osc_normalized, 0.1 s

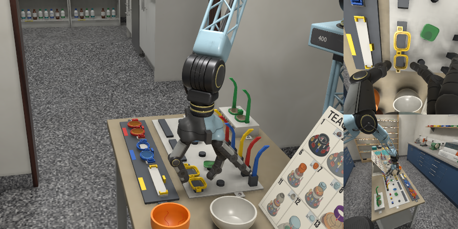R 805 140 41, 0 0 -100, -96 27 0, 48, tips 0 -37 176, 30 125 157, 0 35 178, -30 125 157. Base. Camera 1350 908 630, -47 -78 -41, -86 50 3

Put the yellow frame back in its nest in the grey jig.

[0.000, 0.000, -0.030, 0.000, 0.000, 0.000, 0.36, 0.000, 0.000, 0.000, 0.000, 0.000, 0.000, 0.000, 0.000, 0.000, 0.000, 0.000, 0.000, 0.000, 0.000, 0.000]
